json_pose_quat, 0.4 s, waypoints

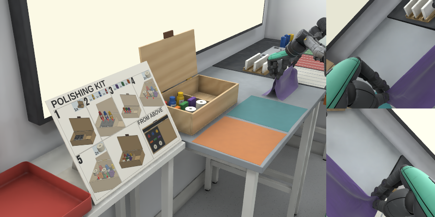R 540 -99 902, 7 1 -100, 98 20 7, 0, tips 14 38 125, 25 51 126, 7 50 125, -10 43 56, -22 42 51. L 544 103 901, 7 -2 -100, -97 24 -7, 0, tips 15 -36 125, 23 -48 125, 7 -48 126, -10 -43 56, -22 -42 51. Base. Camera 86 1621 1439, 52 -75 -42, -82 -57 0
{"right": {"position": [0.540, -0.099, 0.902], "rotation": [0.024, 0.632, 0.774, 0.026], "gripper": 0.000, "thumb": [0.014, 0.038, 0.125], "index": [0.025, 0.051, 0.126], "middle": [0.007, 0.050, 0.125], "ring": [-0.010, 0.043, 0.056], "little": [-0.022, 0.042, 0.051]}, "left": {"position": [0.544, 0.103, 0.901], "rotation": [0.022, -0.615, 0.788, -0.027], "gripper": 0.000, "thumb": [0.015, -0.036, 0.125], "index": [0.023, -0.048, 0.125], "middle": [0.007, -0.048, 0.126], "ring": [-0.010, -0.043, 0.056], "little": [-0.022, -0.042, 0.051]}, "base": [0.000, 0.000, 0.000]}

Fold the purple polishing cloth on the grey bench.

{"right": {"position": [0.546, -0.100, 0.923], "rotation": [0.025, 0.630, 0.775, 0.028], "thumb": [0.017, 0.060, 0.117], "index": [0.021, 0.041, 0.122], "middle": [0.006, 0.042, 0.121]}, "left": {"position": [0.548, 0.104, 0.923], "rotation": [0.023, -0.616, 0.786, -0.029], "thumb": [0.017, -0.057, 0.117], "index": [0.021, -0.039, 0.121], "middle": [0.005, -0.038, 0.120], "little": [-0.021, -0.041, 0.052]}}
